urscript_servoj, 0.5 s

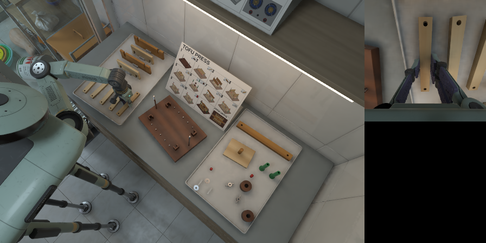R joints -67 95 80 140 79 93 114, 530 -19 28, 0 0 -100, 13 99 0, 23. Torso joints 614. Base. Camera 138 -581 1212, 34 19 -92, 49 -87 1
servoj([-1.1744, 1.6507, 1.3898, 2.4505, 1.3793, 1.6204, 1.9818])
rq_move(206)
set_torso([0.614])
set_base([0.000, 0.000, 0.0000])

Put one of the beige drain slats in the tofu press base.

servoj([-1.0330, 1.7610, 1.1981, 2.4499, 1.1576, 1.6496, 1.8412])
rq_move(226)
